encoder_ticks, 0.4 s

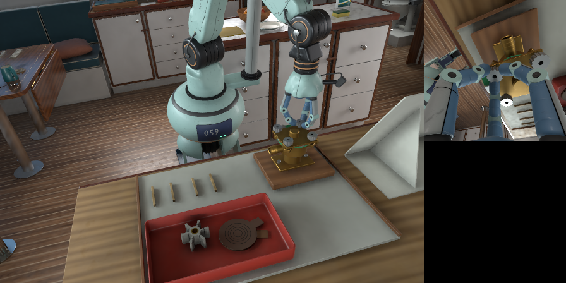R joints -22 13 105 -4 53 74, 411 170 136, 0 0 -100, 65 -76 0, 17, tips 0 -17 146, 14 7 145, -16 8 145. Torso joints 248. Base. Camera 1073 -208 593, -81 15 -56, 24 97 -8
1795,2201,3241,2002,2656,2892,17,0,-17,146,14,7,145,-16,8,145,248,0,0,2048

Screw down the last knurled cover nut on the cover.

1800,2201,3241,2005,2660,3507,2,0,-4,139,-2,4,137,0,-1,137,248,0,0,2048
